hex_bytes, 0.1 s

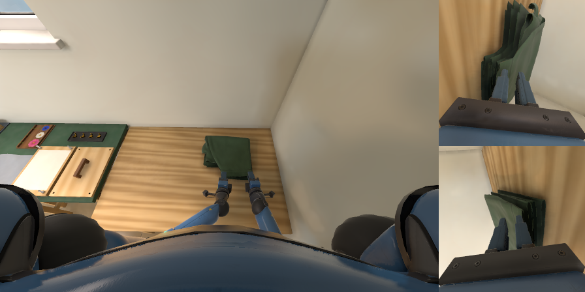R 180 845 338, -2 47 88, 2 88 -47, 18. L 26 844 337, 8 47 88, 4 -88 46, 18. Base. Head 0 57. Camera 1755, 0 84 54, 100 0 0

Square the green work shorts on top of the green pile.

80E7C08087C37FF802D667E58558387E07B87E7CE4800800800800800
